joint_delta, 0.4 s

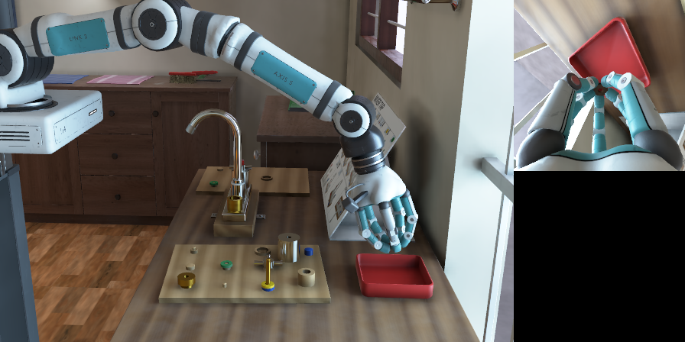R joints 13 71 47 1 41 -105, 850 -176 885, 34 -7 -94, -1 100 -8, 18, tips 0 -17 147, 17 -6 147, 10 15 147, -10 13 147, -14 -4 146. Torso joints 736. Base. Camera 678 -1242 1352, -8 95 -30, 100 8 0

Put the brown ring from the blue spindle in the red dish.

R497529461499510503485t500508496i490503495m493489493r507493495l508503496 B500500500
